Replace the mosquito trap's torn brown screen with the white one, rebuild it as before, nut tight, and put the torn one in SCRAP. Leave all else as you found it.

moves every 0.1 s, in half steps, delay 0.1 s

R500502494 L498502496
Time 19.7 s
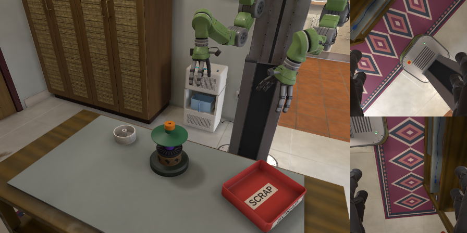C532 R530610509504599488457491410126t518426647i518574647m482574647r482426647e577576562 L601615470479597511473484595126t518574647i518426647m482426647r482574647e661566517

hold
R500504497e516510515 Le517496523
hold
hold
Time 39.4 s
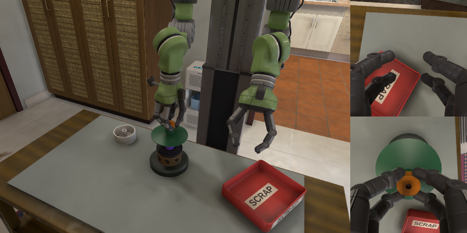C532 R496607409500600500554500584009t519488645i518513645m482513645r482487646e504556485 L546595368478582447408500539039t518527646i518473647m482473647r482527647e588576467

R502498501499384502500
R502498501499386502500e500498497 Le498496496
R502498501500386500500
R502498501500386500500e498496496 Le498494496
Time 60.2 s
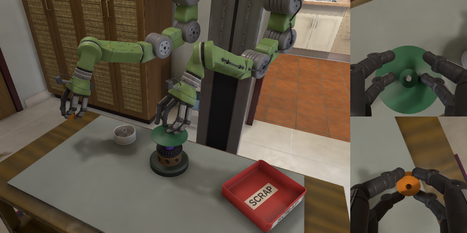C532 R402620440464588469430496571009t519488645i518513646m482514645r482486645e482574511 L494609407456582464437500578036t518526646i518474647m482474647r482526647e578581477

Lt500489500i500512500m500512500r500488500
L503500502t500500499i500503499m500503499r500497499
Lt500499498i500505497m500508496r500492496
L502500501t500496497i500509495m500514493r500486493
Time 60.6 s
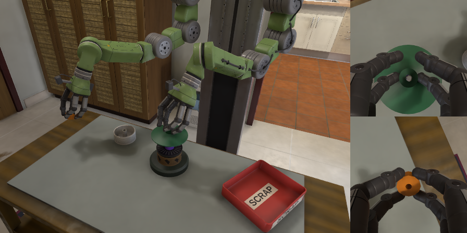C532 R402620440464588469430496571009t519488645i518513646m482514645r482486645e482574511 L494609407455582464437500578017t518517646i518484646m482480647r482521647e578581477

L503488500t500493497i500510495m500515493r500484493
L504472501m500515494
L503452502i500503499
L503440502m500514495
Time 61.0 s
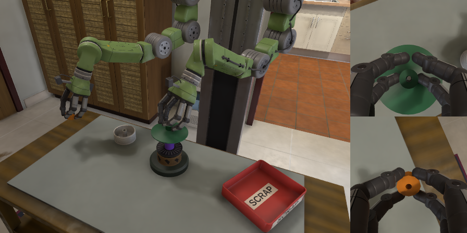C532 R402620440464588469430496571009t519488645i518513646m482514645r482486645e482574511 L494606407455582464437500578001t518511643i518494641m482481646r482520646e578580477

L503446500r500485495
L503464500
L502482501
L502494501
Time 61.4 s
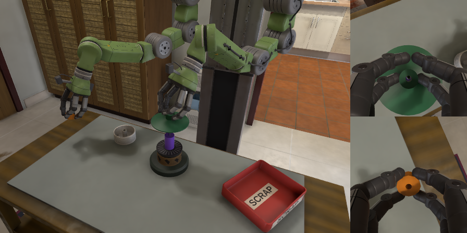C532 R402620440464588469430496571009t519488645i518513646m482514645r482486645e482574511 L494596407455582464437500578001t518511642i518494641m482481646r482520646e576577475

hold
hold
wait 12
Ri501487495m501488496r501513495
hold
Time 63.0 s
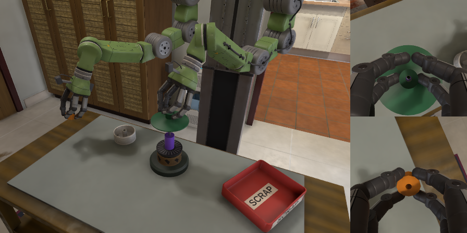C532 R402620440464588469430496571009t519488645i518513646m482514645r482486645e482574511 L494595407455582464437500578001t518511642i518494641m482481646r482520646e576576475

hold
Ri501487494m501487495r501514494
Ri501486494m501487495r501514494
Ri501486494m501487495r501514494
Ri501487495m501487495r501514494
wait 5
Ri501487495m501487495r501513495 L509502492500498500500
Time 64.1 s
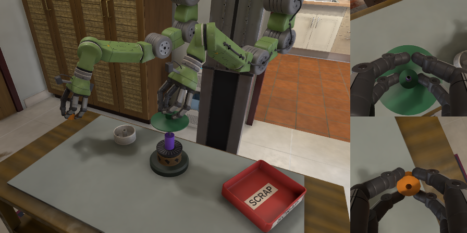C532 R402620440464588469430496571009t519488645i518513646m482514646r482486645e482574511 L494595407455582464437500578001t518511642i518494641m482481646r482520646e576576475

Ri501487495m501487495r501513495 L516502477500496500500
Ri501486495m501487495r501513495 L526504454500490500500
Ri501486494m501487495r501514494 L535506433500486500500
Ri501487494m501487495r501514494 L545506418499482502500
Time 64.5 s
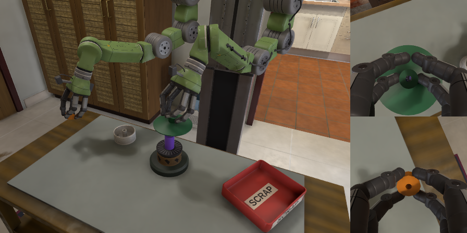C532 R402620440464588469430496571009t519488645i518513646m482514646r482486645e482574511 L497596400457582462433500575001t518511642i518494641m482481646r482520646e576576473

Ri501487494m501487495r501514494 L548508410499480502500
L548518410500480500500
L544534415500480500500
L536560432498484499500
